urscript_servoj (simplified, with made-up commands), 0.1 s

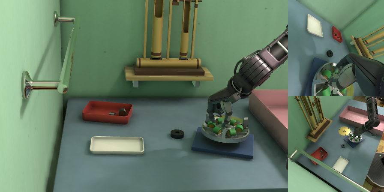R joints 113 59 -134 140 40 -74 94, 412 -216 885, -1 -16 -99, 100 -8 0, 14, tips 13 20 104, 13 58 105, 5 36 60, -9 34 53, -18 33 48. Torso joints 611. Base. Camera -118 772 1373, 59 -72 -36, -76 -64 4
servoj([1.9772, 1.0357, -2.3337, 2.4381, 0.6922, -1.2943, 1.6338])
rq_move(210)
set_thumb([0.013, 0.020, 0.104])
set_index([0.013, 0.058, 0.105])
set_middle([0.005, 0.036, 0.060])
set_ring([-0.009, 0.034, 0.053])
set_little([-0.018, 0.033, 0.048])
set_torso([0.611])
set_base([0.000, 0.000, 0.0000])

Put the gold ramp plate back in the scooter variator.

servoj([2.0636, 1.1173, -2.3058, 2.4030, 0.8078, -1.3054, 1.5651])
rq_move(209)
set_thumb([0.012, 0.020, 0.104])
set_middle([0.005, 0.036, 0.062])
set_ring([-0.009, 0.034, 0.054])
set_little([-0.018, 0.032, 0.049])
set_base([0.000, 0.000, 0.0002])
